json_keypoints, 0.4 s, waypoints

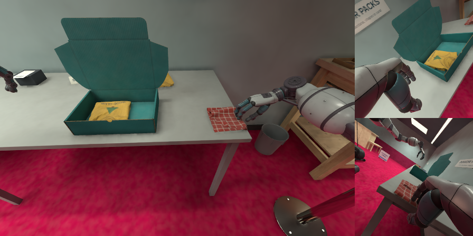R 754 -402 9, 1 40 -92, 4 91 40, 40, tips 21 28 153, 29 88 155, 6 89 154. L 709 574 238, 1 1 -100, -90 43 -1, 59, tips 21 -18 153, 30 -98 155, 6 -98 155. Base. Head -5 42. Camera 247 -7 492, 74 -7 -67, -9 -100 0
{"right": {"points": [752.2, -450.6, 118.6, 752.6, -429.9, -3.3, 755.1, -374.8, 20.9], "thumb": [21.3, 28.0, 153.0], "index": [29.5, 88.2, 154.6], "middle": [5.7, 88.9, 154.2]}, "left": {"points": [707.7, 573.0, 358.4, 673.1, 590.6, 238.1, 744.9, 556.8, 238.7], "thumb": [20.9, -18.1, 153.1], "index": [30.0, -97.7, 154.6], "middle": [5.9, -98.0, 154.7]}, "base": [0.0, 0.0, 0.000], "head": [-0.089, 0.734]}

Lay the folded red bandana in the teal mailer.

{"right": {"points": [751.0, -486.3, 88.1, 753.5, -430.2, -22.1, 755.4, -385.3, 16.9], "thumb": [21.5, 28.5, 153.1], "index": [29.5, 88.3, 154.6], "middle": [5.8, 88.3, 154.8]}, "left": {"points": [708.0, 572.7, 358.3, 673.5, 590.2, 238.0, 744.9, 556.7, 238.6], "thumb": [21.0, -17.9, 153.1], "index": [29.9, -98.3, 154.6], "middle": [6.0, -98.4, 154.7]}, "base": [0.0, 0.1, 0.000], "head": [-0.090, 0.732]}
